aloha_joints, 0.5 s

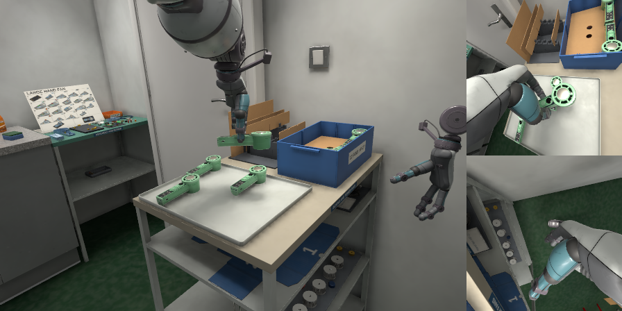R joints -17 13 -5 137 26 -97 142, 301 -120 788, 39 72 -58, -41 -42 -81, 119, tips 21 -14 152, 30 130 154, 6 130 155. L joints 117 62 -119 113 84 -53 14, 598 280 1009, -23 19 -95, -75 59 30, 9, tips 21 -38 153, 24 -81 154, 9 -55 79. Torso joints 539. Base. Camera -59 763 1237, 78 -53 -33, -58 -81 -7
[2.044, 1.083, -2.080, 1.975, 1.469, -0.920, 0.244, 0.08, 0.021, -0.038, 0.153, 0.024, -0.081, 0.154, 0.009, -0.055, 0.079, -0.298, 0.229, -0.095, 2.397, 0.456, -1.688, 2.477, 1.00, 0.021, -0.014, 0.152, 0.030, 0.130, 0.154, 0.006, 0.130, 0.155, 0.539, 0.000, 0.000, 0.000]

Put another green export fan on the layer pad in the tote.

[1.982, 0.881, -2.010, 1.880, 1.735, -0.969, -0.398, 0.00, 0.023, -0.052, 0.148, 0.025, -0.065, 0.150, 0.009, -0.055, 0.079, -0.299, 0.229, -0.094, 2.395, 0.457, -1.686, 2.476, 1.00, 0.021, -0.014, 0.152, 0.030, 0.130, 0.154, 0.006, 0.130, 0.155, 0.540, 0.000, 0.000, 0.000]
